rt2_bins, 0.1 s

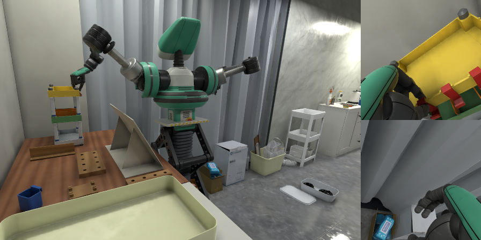R 302 -527 295, 1 0 -100, 91 -41 1, 36, tips 15 21 124, 24 73 126, 6 73 126, -10 40 66, -21 39 60. L 324 521 339, -1 6 -100, 9 -99 -6, 0, tips 14 -39 124, 16 -57 125, 6 -45 63, -10 -43 56, -22 -41 51. Base. Camera -1011 601 479, 83 -50 -25, -51 -86 4

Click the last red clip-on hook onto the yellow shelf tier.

0 128 128 128 128 128 128 160 128 128 128 128 128 128 128 128 128 128 128 128 128 128 128 128 127 132 128 128 128 255 128 128 128 128 128 128 128 128 128 128 128 128 128 128 128 128 128 128
